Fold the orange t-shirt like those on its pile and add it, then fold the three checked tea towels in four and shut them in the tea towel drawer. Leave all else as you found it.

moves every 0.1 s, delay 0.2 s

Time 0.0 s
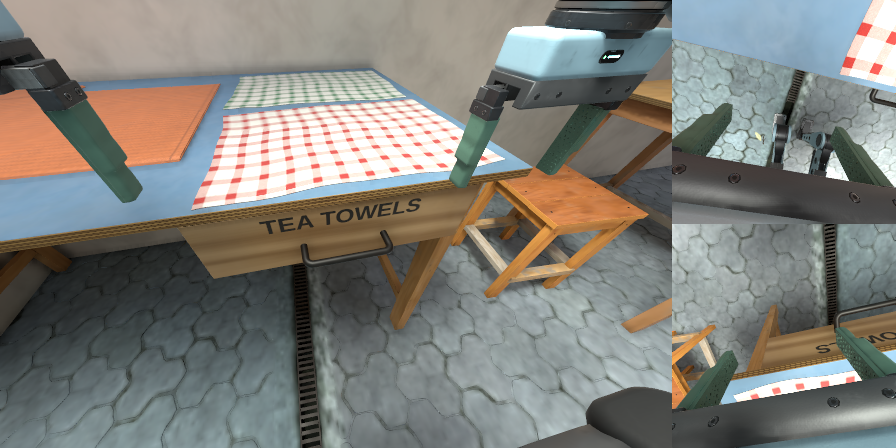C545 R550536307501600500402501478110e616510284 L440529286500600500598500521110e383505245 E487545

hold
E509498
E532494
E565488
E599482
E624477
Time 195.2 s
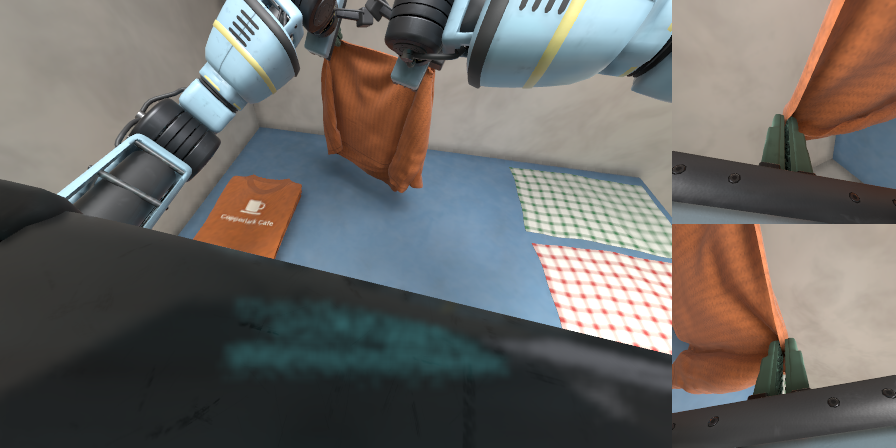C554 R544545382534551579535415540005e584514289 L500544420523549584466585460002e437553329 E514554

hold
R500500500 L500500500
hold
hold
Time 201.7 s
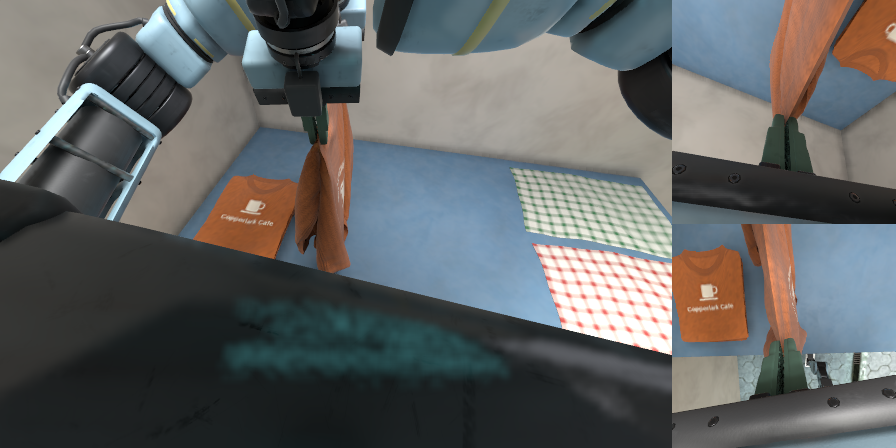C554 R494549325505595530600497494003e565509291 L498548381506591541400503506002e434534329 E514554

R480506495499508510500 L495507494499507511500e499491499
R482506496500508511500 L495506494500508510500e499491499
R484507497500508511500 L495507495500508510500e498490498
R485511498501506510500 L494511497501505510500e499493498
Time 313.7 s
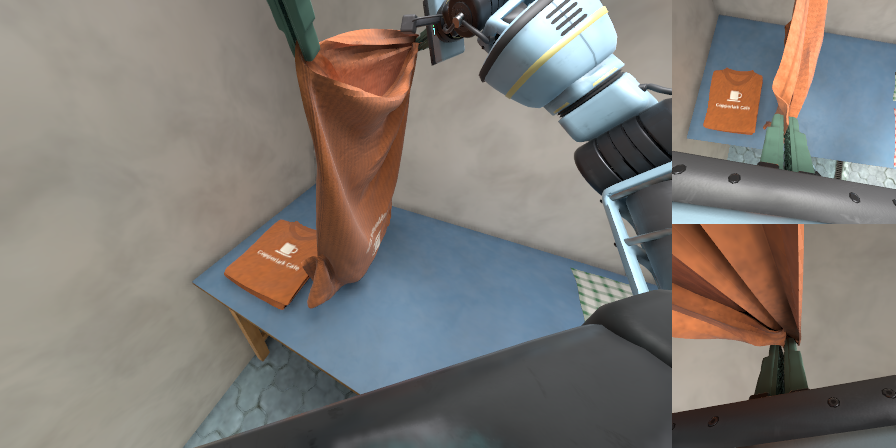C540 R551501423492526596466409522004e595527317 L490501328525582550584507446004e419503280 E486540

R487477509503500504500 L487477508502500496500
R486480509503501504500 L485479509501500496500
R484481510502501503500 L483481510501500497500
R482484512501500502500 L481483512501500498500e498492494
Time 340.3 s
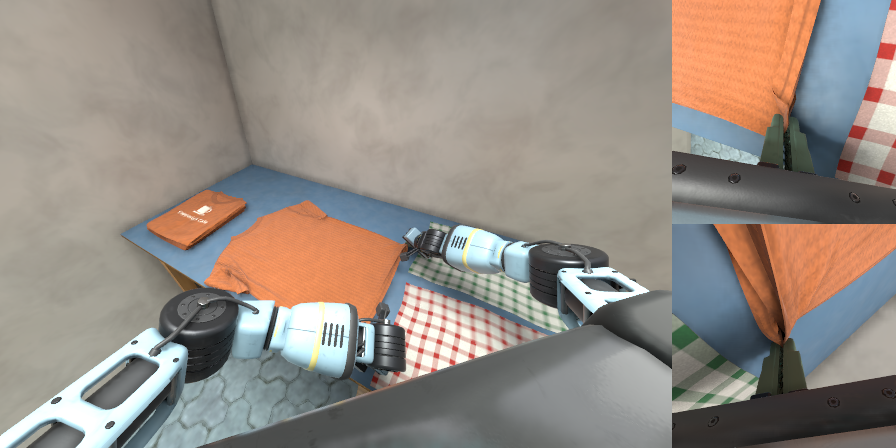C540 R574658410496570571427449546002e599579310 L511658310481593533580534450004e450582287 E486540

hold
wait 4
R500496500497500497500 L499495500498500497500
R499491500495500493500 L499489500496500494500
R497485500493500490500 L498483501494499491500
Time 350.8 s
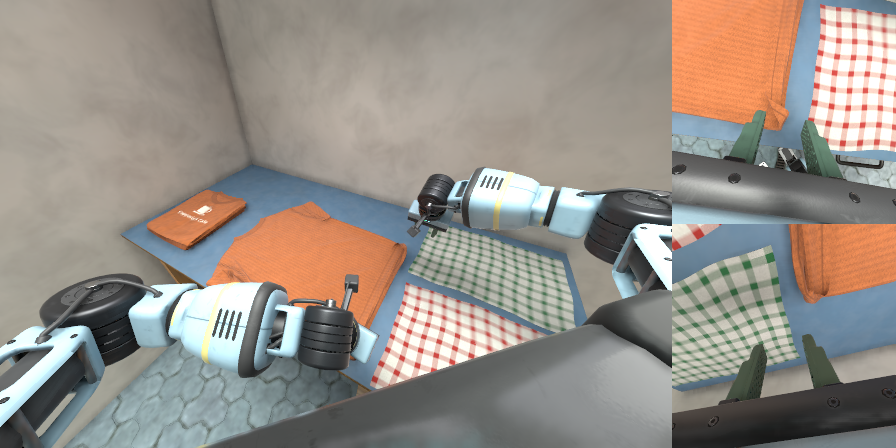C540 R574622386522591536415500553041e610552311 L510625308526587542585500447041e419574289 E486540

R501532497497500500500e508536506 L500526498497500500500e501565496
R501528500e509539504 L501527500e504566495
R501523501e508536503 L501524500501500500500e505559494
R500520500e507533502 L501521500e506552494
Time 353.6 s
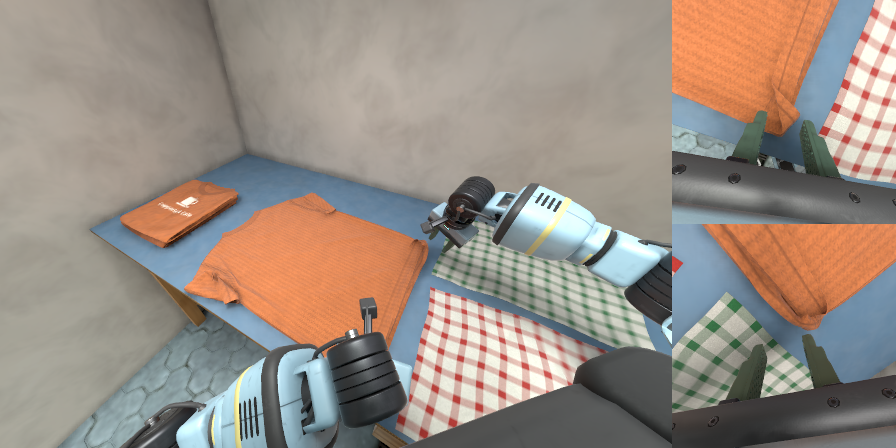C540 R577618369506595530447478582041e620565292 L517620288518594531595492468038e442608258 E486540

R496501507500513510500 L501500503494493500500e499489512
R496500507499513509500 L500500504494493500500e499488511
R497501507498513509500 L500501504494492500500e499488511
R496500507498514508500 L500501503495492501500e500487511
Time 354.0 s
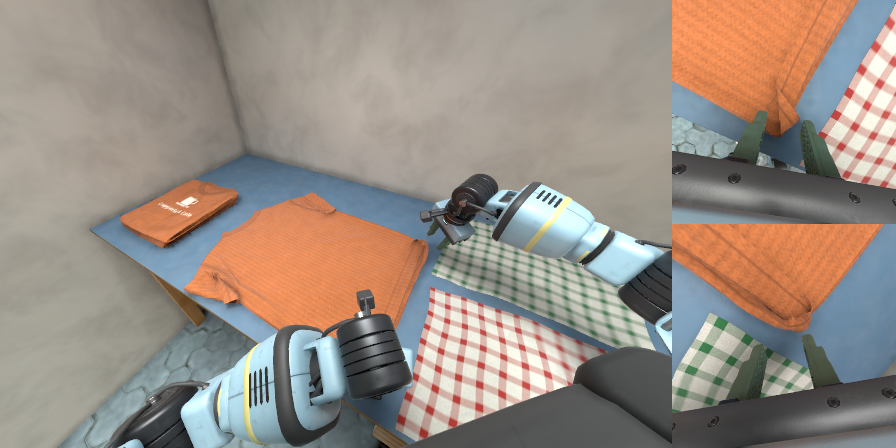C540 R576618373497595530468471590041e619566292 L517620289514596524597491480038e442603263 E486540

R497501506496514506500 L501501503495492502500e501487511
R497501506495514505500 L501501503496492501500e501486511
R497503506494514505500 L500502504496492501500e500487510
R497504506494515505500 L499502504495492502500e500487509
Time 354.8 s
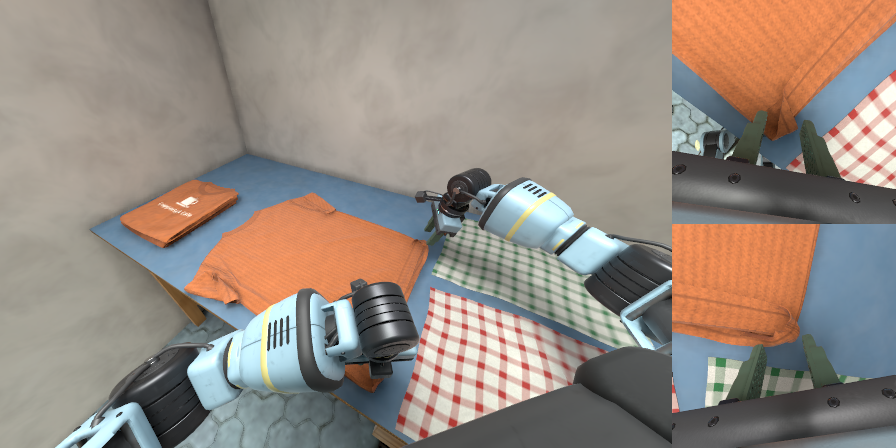C540 R573620378490597520514481597041e611568298 L517621292506599512600494505038e443591272 E486540

R496505506494515505500 L500503503495492502497e501486508
R495505506494515505500 L500503504495492501497e500486507
R495504507495514505500 L500503504496492501500e500486507
R496504505496512504500 L500503502496493501500e501488506
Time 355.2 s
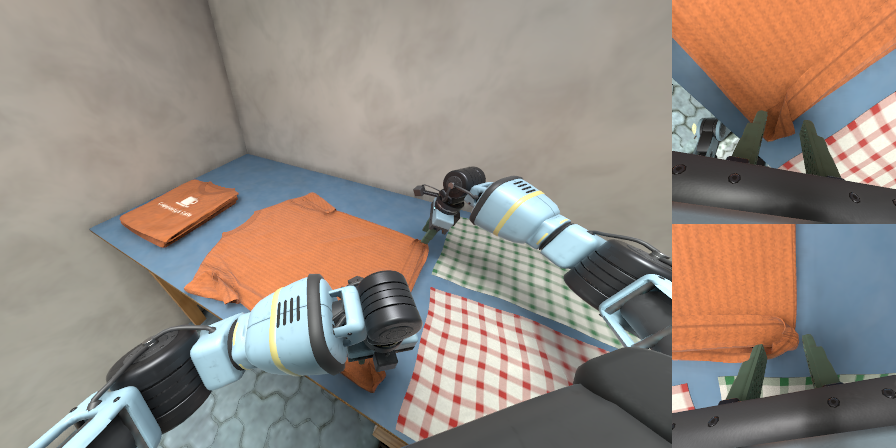C540 R572621381487598515536491593041e606569301 L517622293502600506598497517036e443585276 E486540

R498503504497509503500 L500502502497495501500
R499502502498505502500 Le501495502
hold
hold
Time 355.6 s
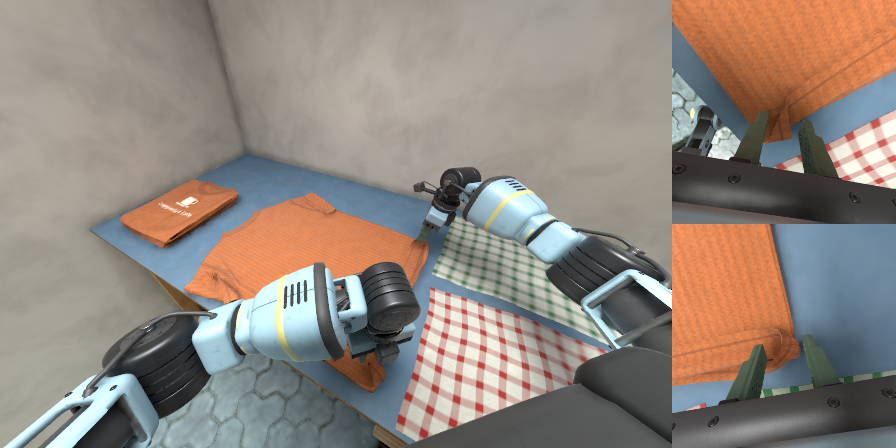C540 R570623383483598511552499585041e601570304 L517623295500600500596500527035e443581278 E486540

hold
R501503500 L502502497500500500503
R501505500 L503505493500500500506
R502508499 L504509491
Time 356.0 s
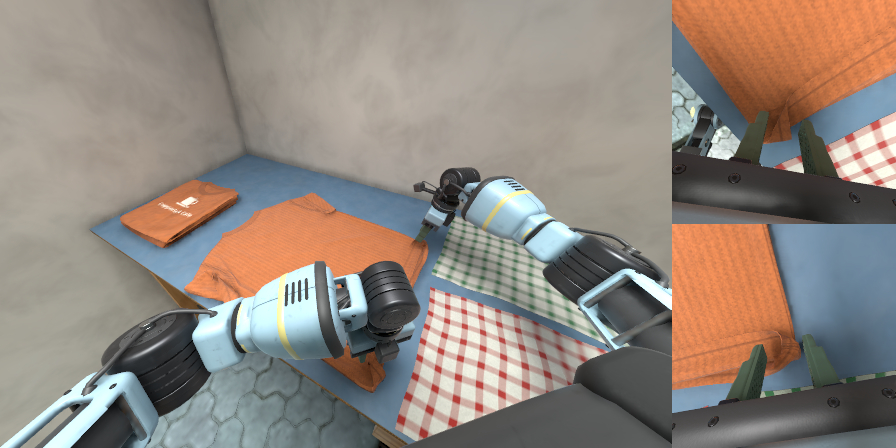C540 R570623384482598511553500585041e601570304 L517623295500600500596500528036e443580278 E486540

R502510499 L503512491
R502513499 L502513493
R501513499 L501514496
R501511500501500499500 L500512499
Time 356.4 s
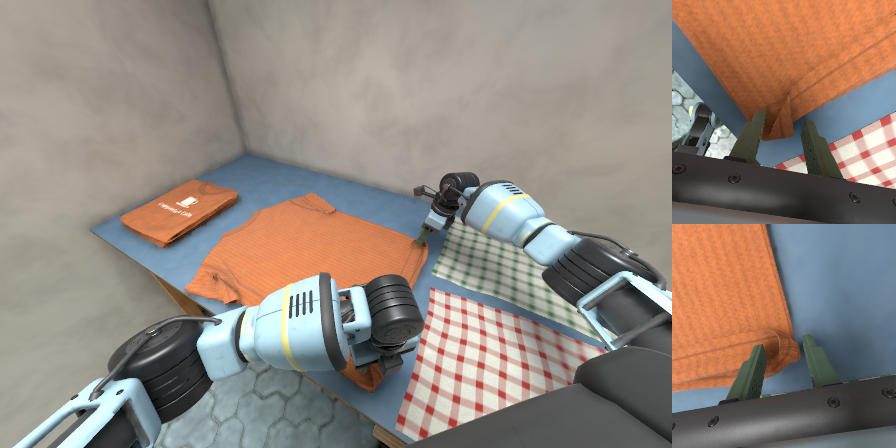C540 R570627383482598511553500585041e601571303 L519628291500600500596500528041e444582277 E486540

R500508500 L500509500
R500504500500500500500
hold
L500500500
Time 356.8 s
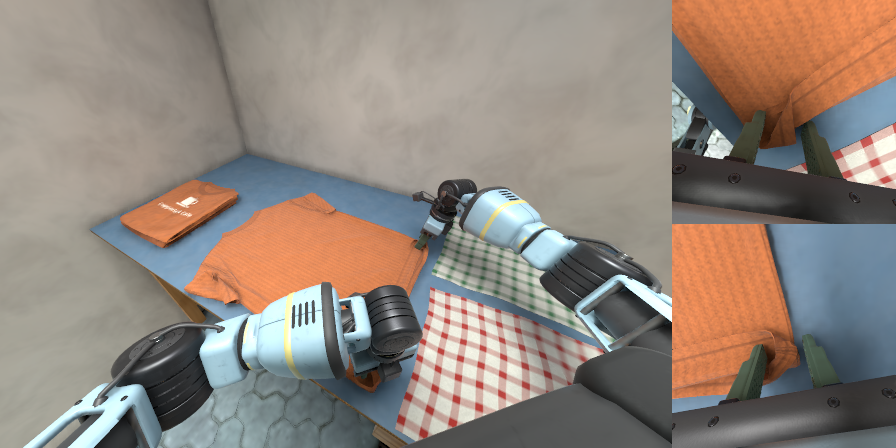C540 R571631383483598512553499585041e600573303 L519632291500600500596500528041e444585276 E486540

hold
R500500500500500500491 L500500500500500500491
hold
hold
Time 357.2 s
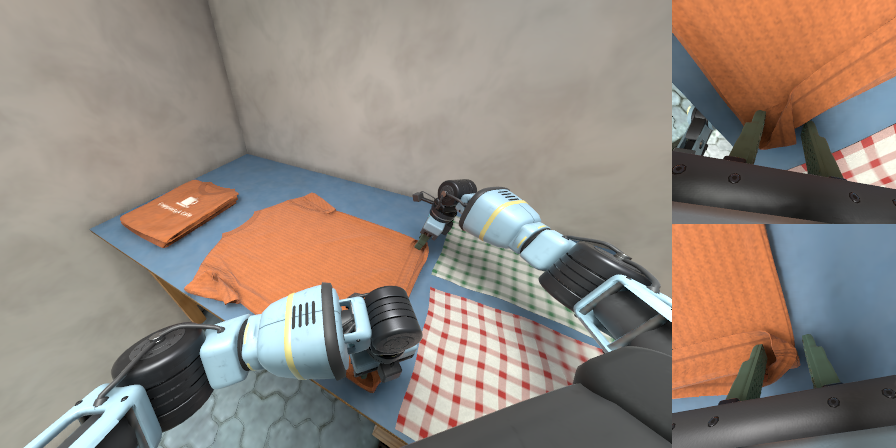C540 R571632383483598511553500585041e600573303 L519632291500600500596500528041e444585276 E486540

hold
R500500500500500500490 L500500500500500500490
hold
hold
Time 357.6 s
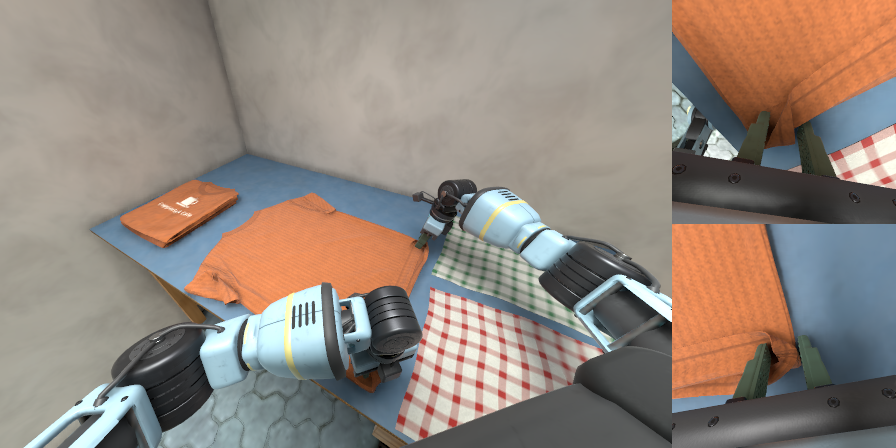C540 R571632383483598511553500585025e600573303 L519632291500600500596500528025e444585276 E486540

hold
R500500500500500500490 L500500499500500500490
hold
hold
hold
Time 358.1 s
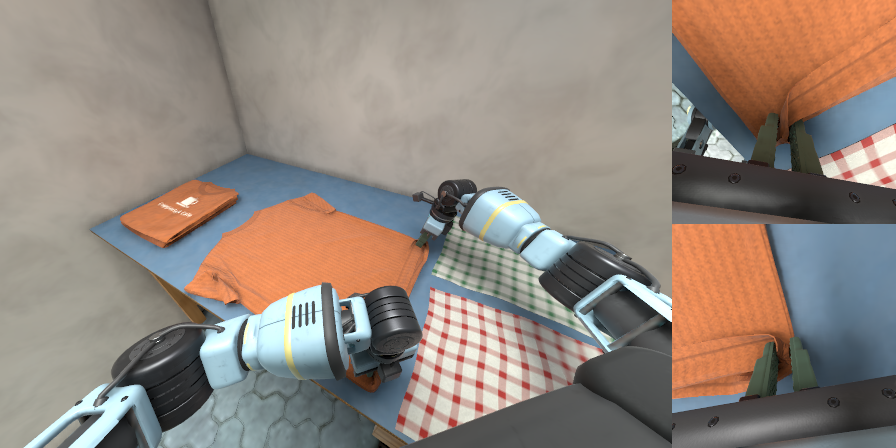C540 R571632383483598511553500585012e600573303 L519632291500600500596500528012e444585276 E486540

R500500500500500500494 L500500500500500500494
R500500500500500500494 L500500500500500500494
hold
hold
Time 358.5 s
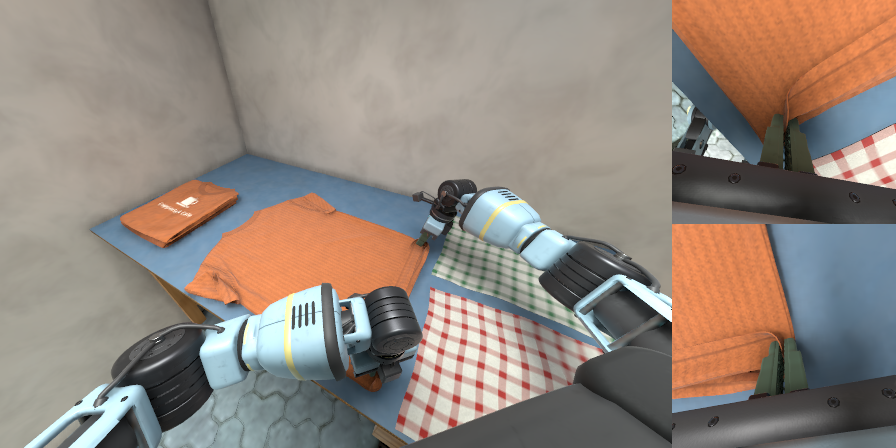C540 R571631383483598511553500585004e600573303 L519632290500600500596500528004e444585276 E486540

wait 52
R501496500501500501500 L500497500502500499500
R502492500502500503500 L500492499505500499500
R505488500503500505500 L500488498509500498500
R507486500503500506500 L500486496511500498500
R508485499504500507500 L500486495512500498500
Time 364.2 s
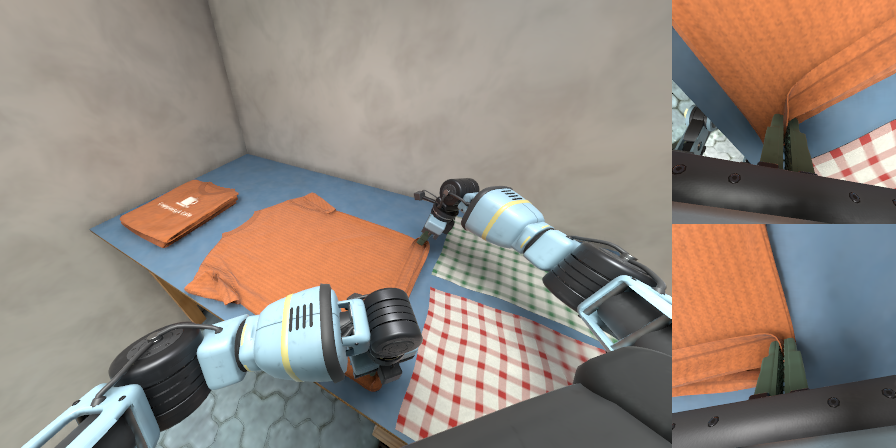C540 R571630383481597513553500585004e602573302 L519631290501600504596498528004e443585276 E486540

R508487499504500507500 L500487495512500498500e495493504
R510488499505500508500 L500488494511500498500
R511489498505500508500 L501488492511500498500
R513490497505500508500 L503489491512500498500
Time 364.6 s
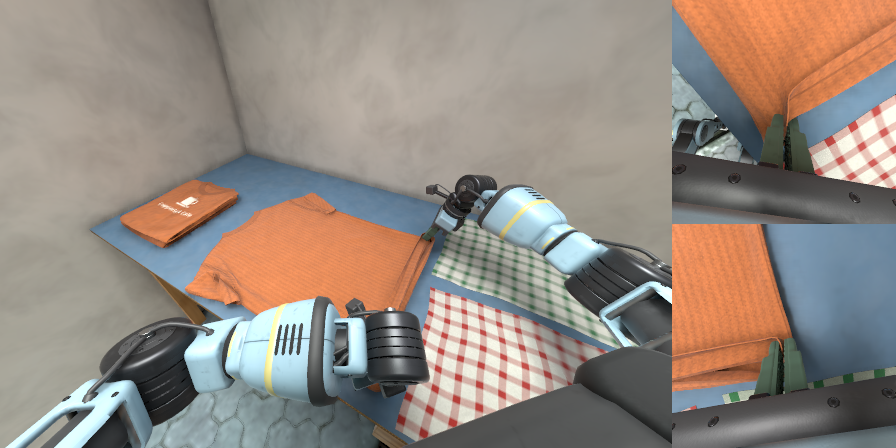C540 R574624383472594518553500585004e608572299 L519625288504598521596490527004e441583277 E486540

R513491497505500507500 L503491490511500498500
R511494498504500506500 L503493492509500498500
R508496499503500504500 L502496494506500499500
R505498500 L501498497503500500500
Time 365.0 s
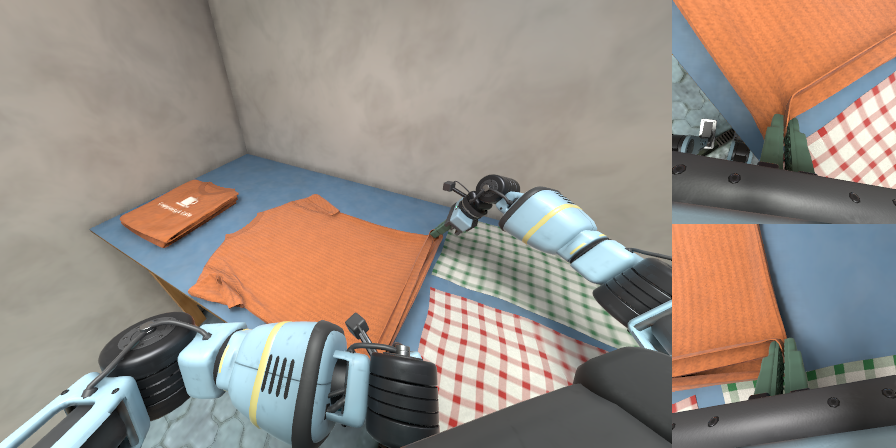C540 R579619381461589524553500585004e616572293 L520620285507592537595483524004e441581278 E486540

hold
R501500501500501500500 L499500499
hold
hold
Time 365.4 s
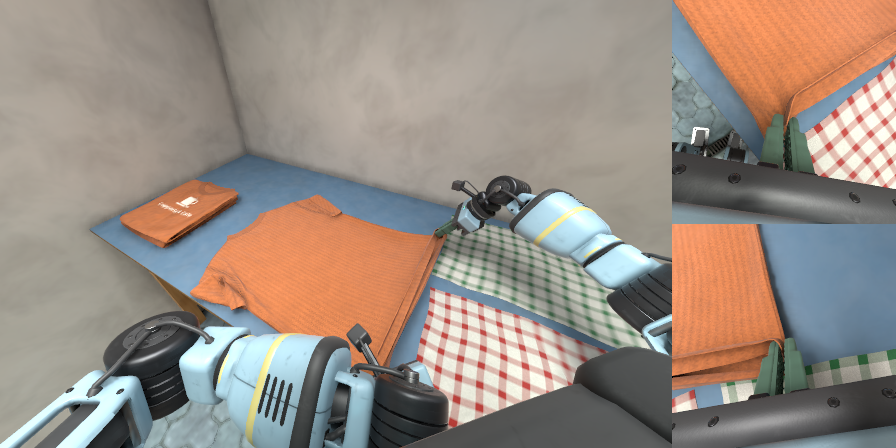C540 R581618381457587526552500585004e618572291 L520619284508590543595480523004e442581278 E486540

hold
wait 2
R500501501502500503500 L499500499500500500500
R500500501504500506500 L499500500501500500500
R500499500506501510500 L499500500503500500500
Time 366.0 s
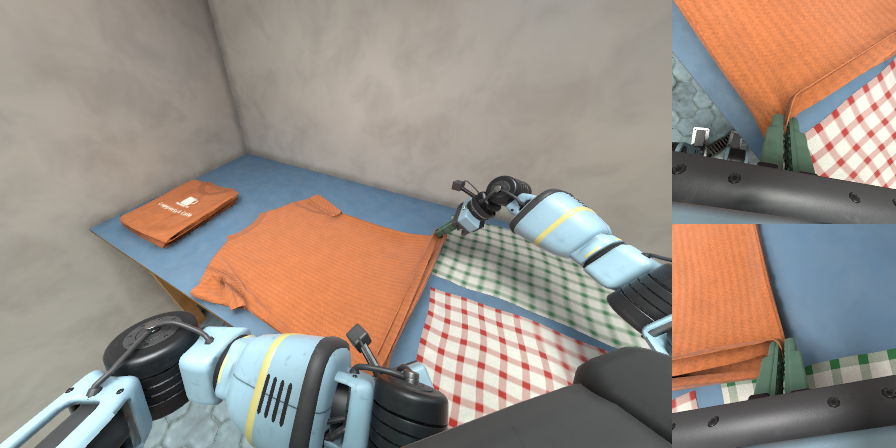C540 R581618381457586527553500585004e618572291 L520619284508590543595480523004e442581278 E486540

R499498501508501512500 L498499500504500500500
R500499501509501513500 L498498501504500500500
R500498501509500514500 L498498501503499499500
R500498501509500514500 L498499501503499499500
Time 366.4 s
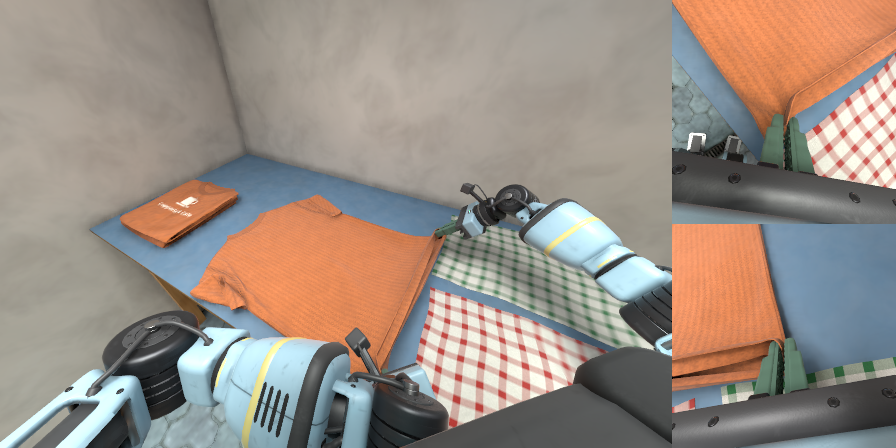C540 R580618381444576534553500585004e621574287 L520618284509588548595479522004e442581278 E486540

R500498501509501513500 L498499501504500500500
R501499501509501513500 L498498501504500500500
R501499501509501514500 L499498500504500500500
R501499501509501514500 L498498501505500499500
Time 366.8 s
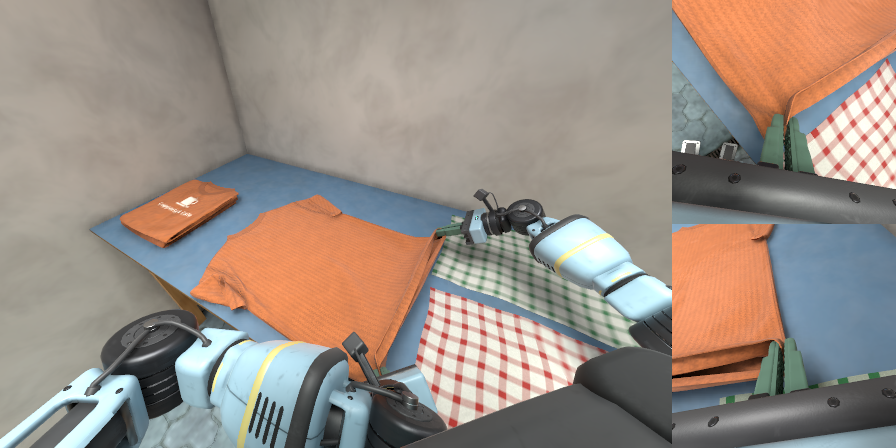C540 R580617381431558543553500585004e623578281 L519618284509585553595476521004e441580278 E486540

R501498500509501514500 L499498501505500499500
R501498500509501514500 L499498501505500499500
R501498500509501514500 L499498501505500500500e501495502
R501499500508501514500 L498498501505499500500
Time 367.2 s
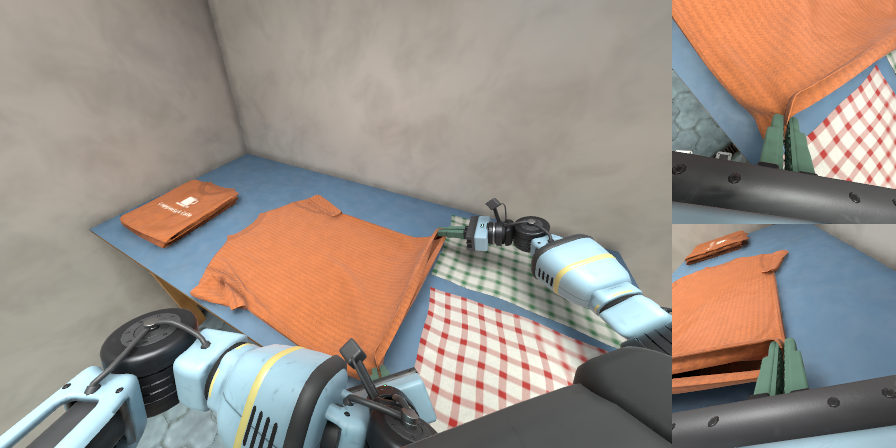C540 R580615381421537549553500585004e622585278 L519617285511580558595474519004e441580278 E486540

R501499500508501513500 L499498500505499499500
R501499500507501511500 L499499500504500499500
R501499500505501508500
hold
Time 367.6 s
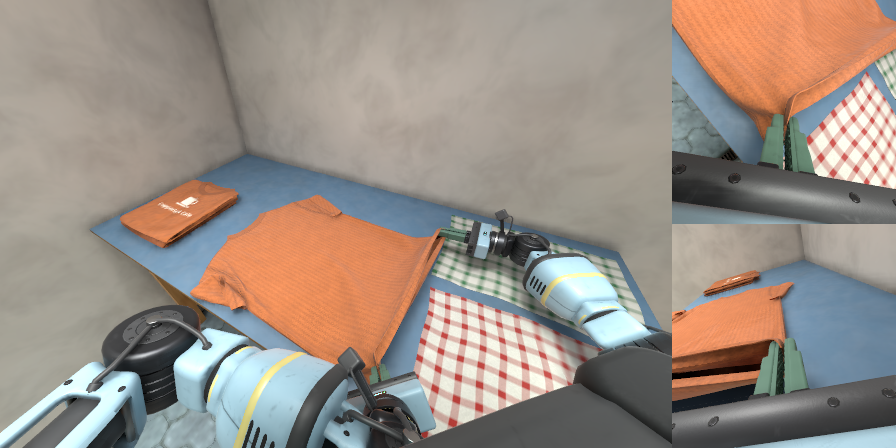C540 R580614380416515552553500585004e617593276 L519616285512576564594471517004e442579279 E486540

R500501501501500501500 L499500500
R500500501
hold
hold
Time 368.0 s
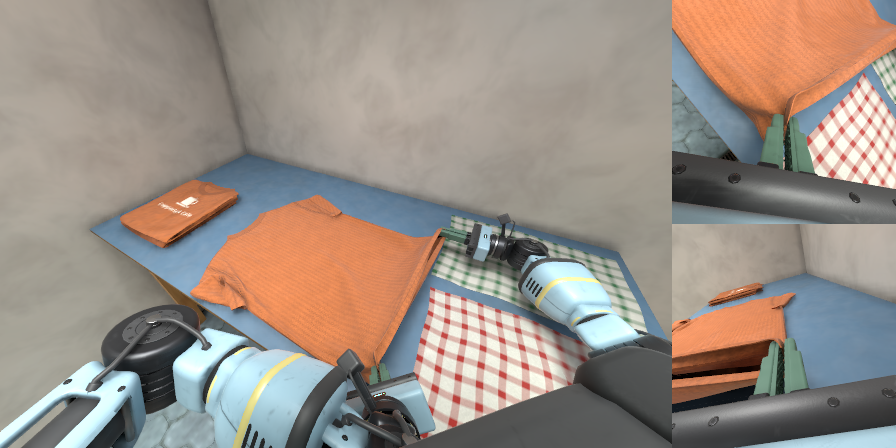C540 R580614380416509553553499585004e615595276 L519616285512575565594471517004e441579279 E486540

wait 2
R501501500 L501502498500500500500
R502501498 L503504497499501498500
R504501497 L505506495498501497500
R505501496499500501500 L506507494497501496500
R504501497 L505506494497501497500
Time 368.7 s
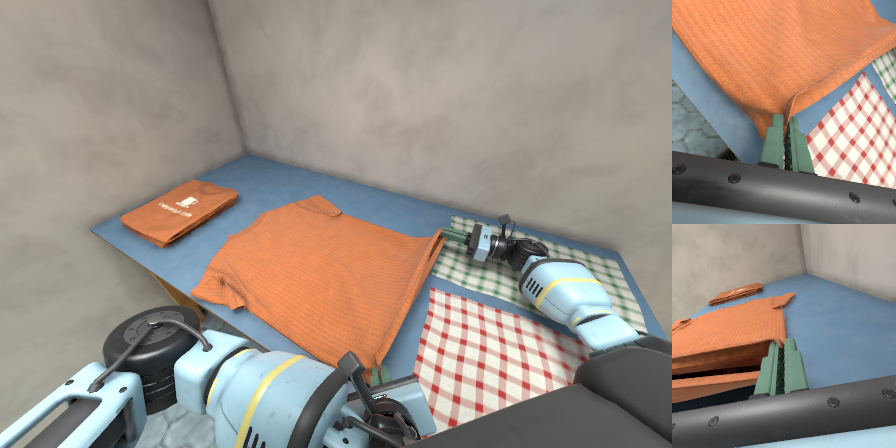C540 R580614380416509553553499585004e615595276 L519616285513575565594469516004e441579279 E486540

R503501498 L503505496498501498510
L502503498499501499500
hold
hold
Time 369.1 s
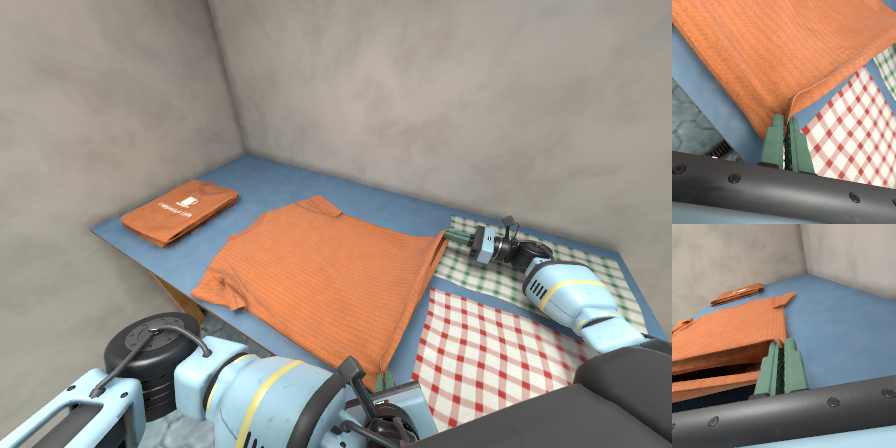C540 R582614378415509553553501585004e616595275 L522619283518576562593465516010e441582277 E486540

R500502499 L501501500499500500500
R506503496 L505507495495501498500
R511505493 L509512489492502496500e498508496
R512505493500500499500 L510512487489502496500e499508496
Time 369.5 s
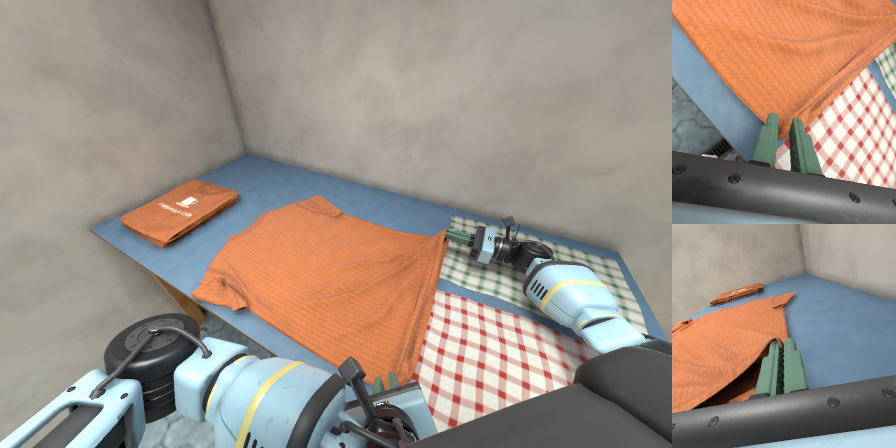C540 R582615378415509553553501585004e616595275 L522619283518577562593465515014e441582277 E486540

R509503495 L508508487488502498511
R507502498499500499500 L505502486487502500500
R506501499 L502497486488502501521
R505500499 L499491488489502501500
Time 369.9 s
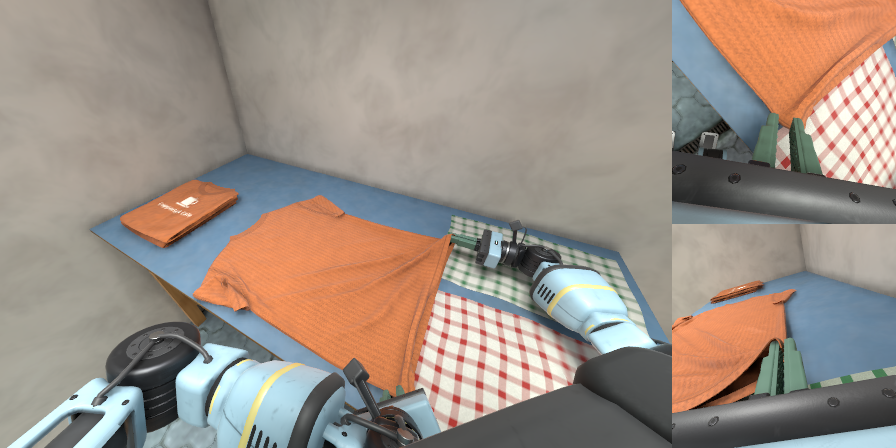C540 R587616376416509553553500585004e617595273 L525623277524584549591464518015e441585276 E486540

L497485490491503502500
R501500500 L495482494495505503500
L493480499498507503500e497485508
L490478503500507503500
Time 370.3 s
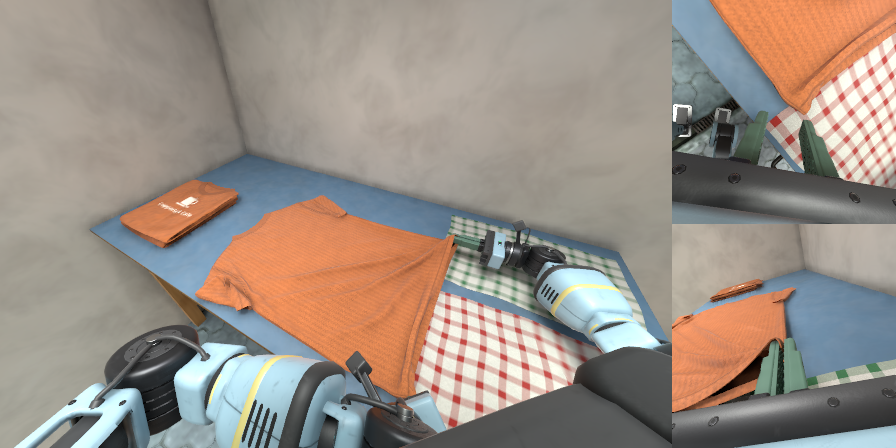C540 R589616375416510553553501585004e618594273 L525620272523591534593468521036e441586275 E486540

L488478505500507503500
L492486504
L497495502500501501500
hold
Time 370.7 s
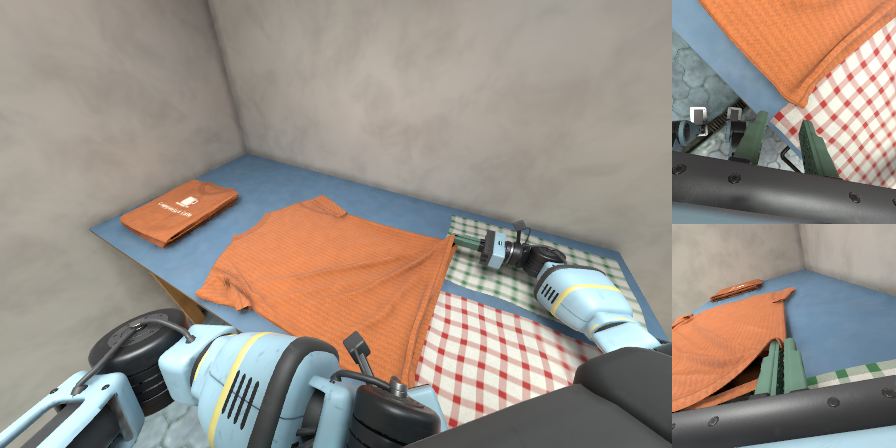C540 R589616375416510553553501585004e618594273 L521611273523592531596473511036e438579278 E486540

hold
hold
hold
hold
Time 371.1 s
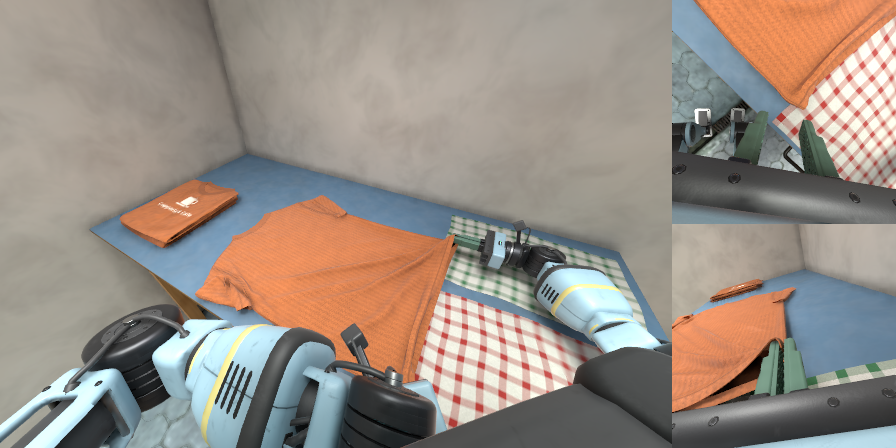C540 R589616375416510553553501585004e618594273 L521609273522593530596474510036e438578279 E486540

hold
R502502499499500497500
R505505499497500494500
R507508499495500492500
R508510499493500490500
R508511500493500488500
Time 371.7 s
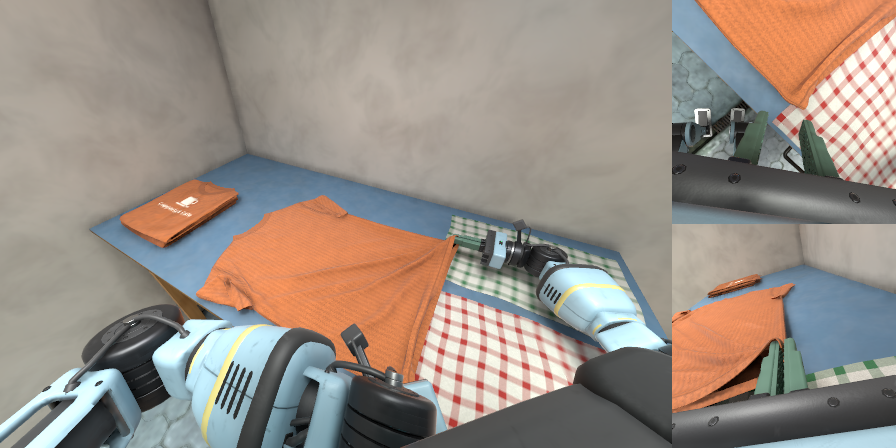C540 R589617375416515552553500585004e619593273 L521609273522593530596474510036e438578279 E486540

R507511500493500488500
R506510500493500488500
R507510500493500488500
R506509501493500489500
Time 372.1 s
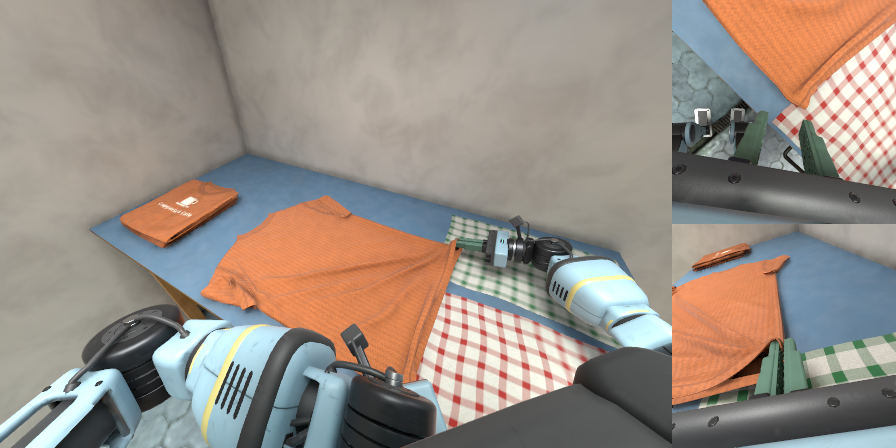C540 R593622375420533550553500585004e623588273 L521609273522593530596474510036e438578279 E486540

R505509501493500489500
R504507501494500491500
R504505500496500494514
R503503500498500497500
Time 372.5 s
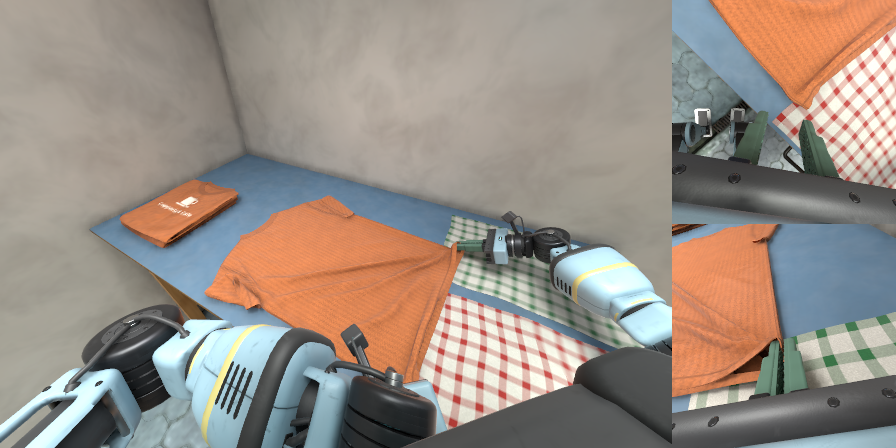C540 R595626375427551546553500585004e625584275 L521609273522593530596474510036e438578279 E486540

R502501500
hold
R502499500500500499500 L499500500500501501500
R509495496499500497500 L494498500500504502500
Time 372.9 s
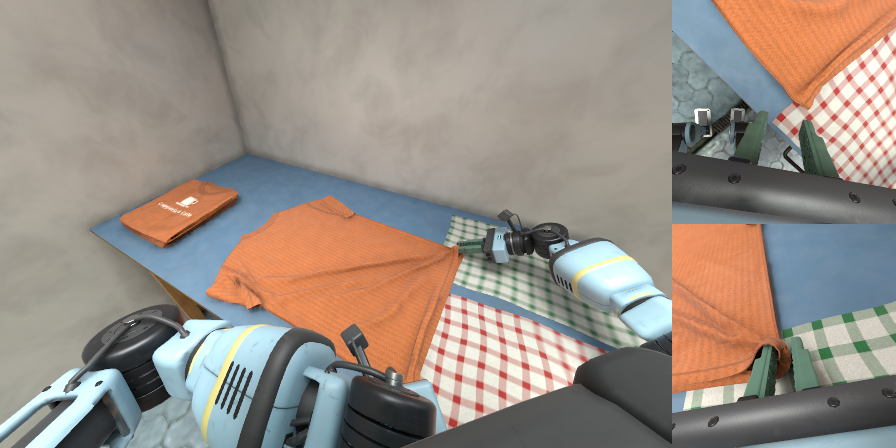C540 R597628375431557544554500584018e625582276 L521609273522593530596474510036e438578279 E486540

R515490493498499495505 L490495500500507503500
R512486494500498491500 L489494503499507503500
R504484497503497487503 L490495507499505504500
R499484497504496484500 L492496509499504504500
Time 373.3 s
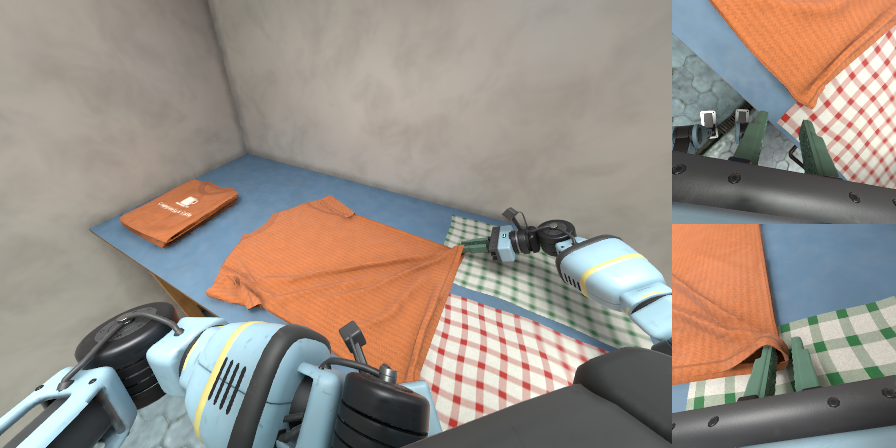C540 R600626374433561543553499585023e627579275 L518608273521593529597476505036e436577279 E486540

R498484497505495484503 L494497509498503504500
R497484496505495484500 L495497510498503504500
R497485496505495484500 L496497511499504504500
R496488496504494485500 L496498510499504504500
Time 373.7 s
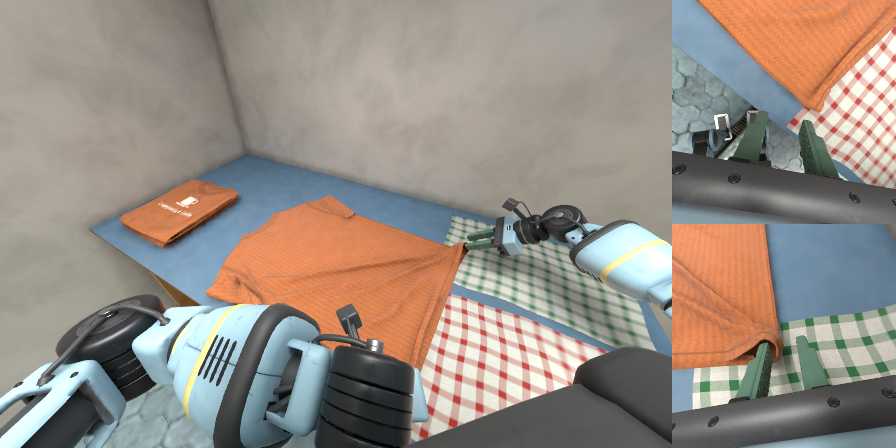C540 R601619372445572543547483587029e633571272 L515606276518595526598482499036e433574280 E486540

R495490496503493485500 L496498510498503503500
R494491495501491486500 L496497510497502503500
R494492495499490487503 L497497510497502502500e497492502
R493493495498489487500 L497498510497502502500
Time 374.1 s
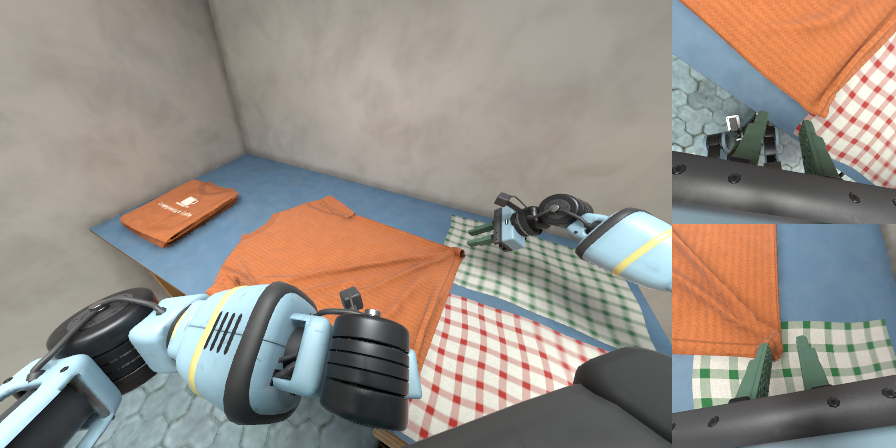C540 R599614370459580544533469589029e635565271 L513605281514596523599487494036e432572281 E486540

R492492496498489486500 L497498510497502502500
R491492496499489486500 L497498510497503502500
R491492496499489487500 L497498510497503502500
R491493497498489487500 L497498510497502503500
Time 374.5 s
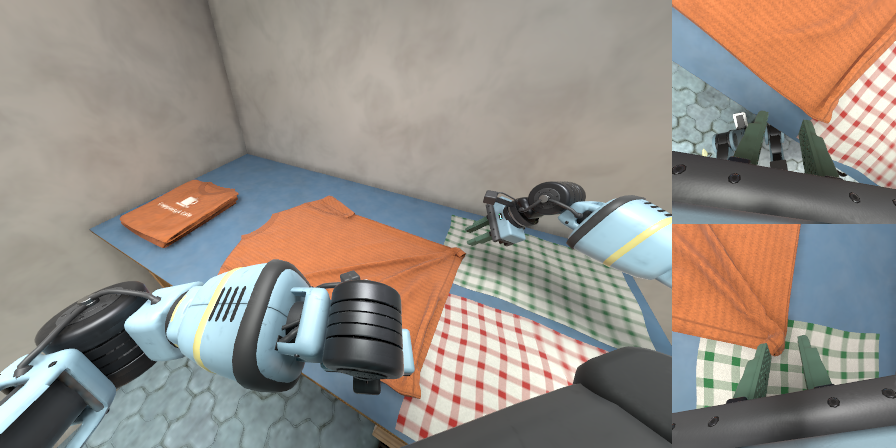C540 R596610368470588537512465593032e634564274 L512604285512598518599490492036e431569282 E486540

R490493497498489486500 L498498510498502503500
R489493498499489486500 L498498511497502502500e501491503
R488494497499489487500 L498498511497502502500e500488503
R487494498499490487500 L498498511497502502500e501490502
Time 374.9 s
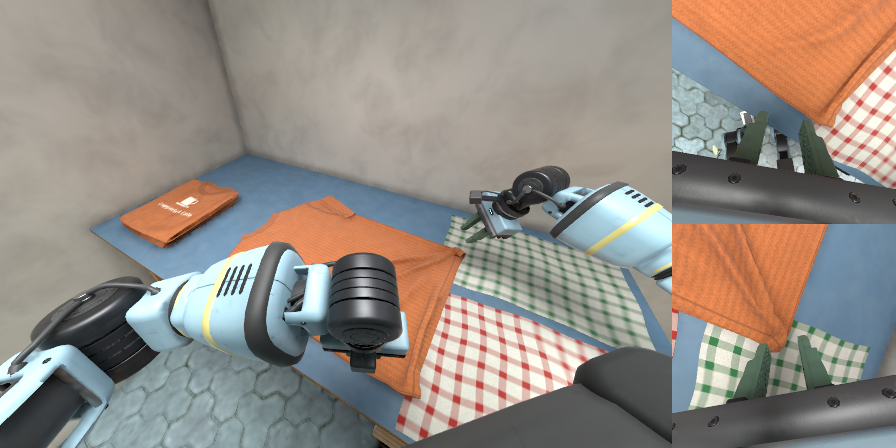C540 R593607367483594531490467594032e630565279 L511604289509599513599493488036e432567282 E486540

R487494498499490486500 L499498511497503502500
R486495498498489486500 L499499511497503502500
R486495499498489486503 L499499511497502503500
R485496499499489487500 L500499511498502503500
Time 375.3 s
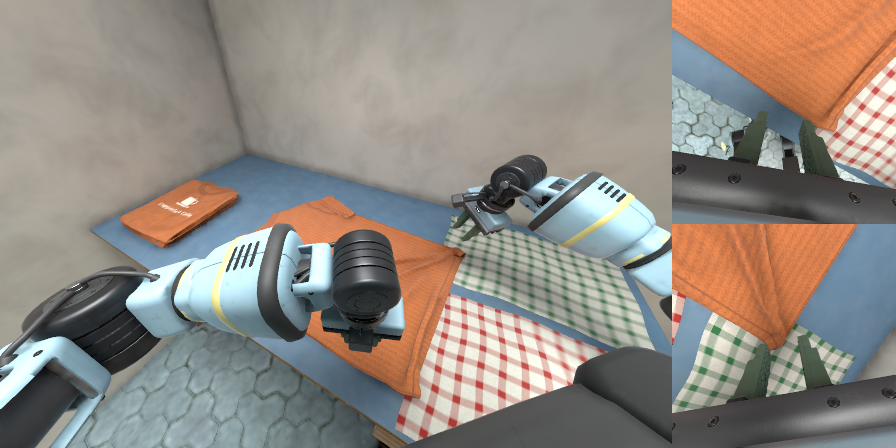C540 R587605366498596528470473591032e626566285 L510603294506599508599495485036e432563283 E486540

R485497499499489487500 L500499511498502502500
R484497499499489486500 L500498511497502502500
R484497499499490487500 L500499511497502502500
R487498499499492490500 L501499509498502502500e505492502
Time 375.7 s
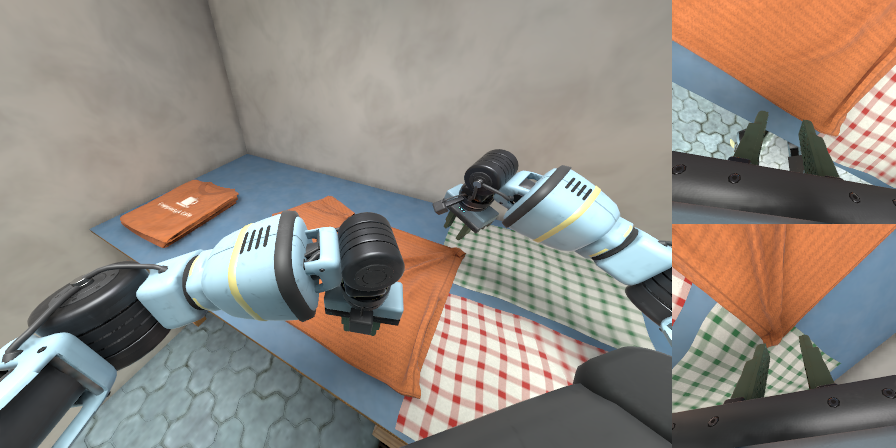C540 R581603366513595527451483585035e620566291 L510602299503600504598498482036e434562284 E486540

R491499499499494493500 L501500506e503490502
R495500500500497496500 L501500504499501501500
R498500500
L500500500500500500500
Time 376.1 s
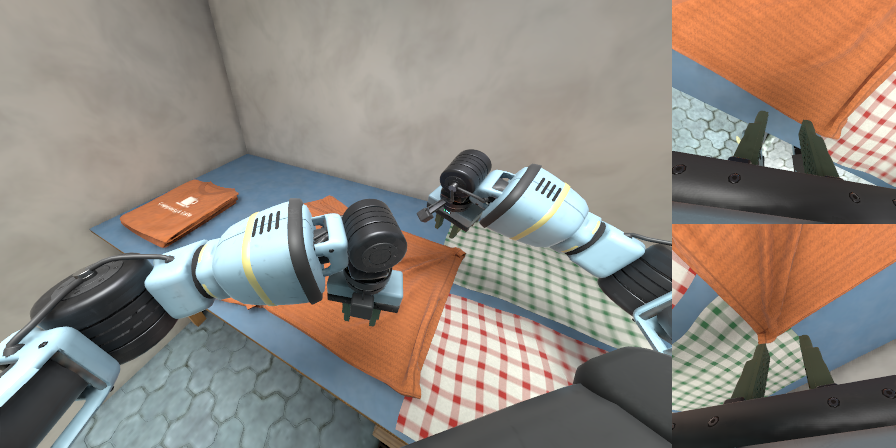C540 R576602365524593528438493578035e614567296 L510602303500600501598500479036e437559285 E486540

hold
hold
B502502500
B506505500
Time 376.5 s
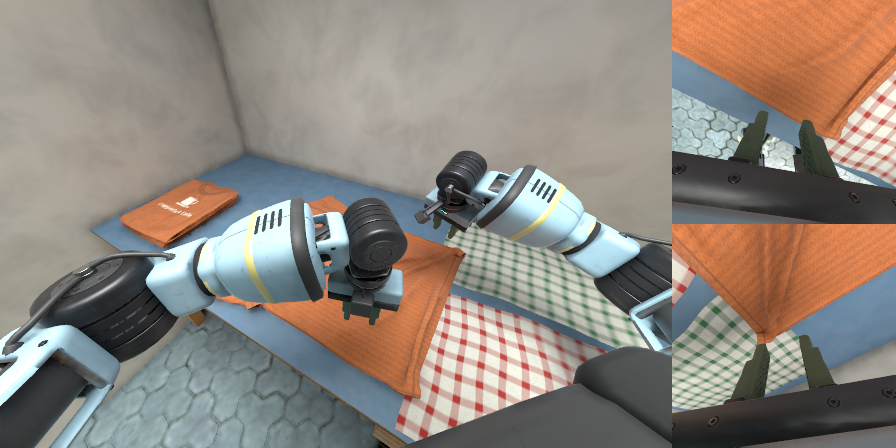C540 R575602365525593528438493578035e614567296 L510602303500600500598501479036e437558285 E486540

B510510500
B515514500
B519518500
B523521500
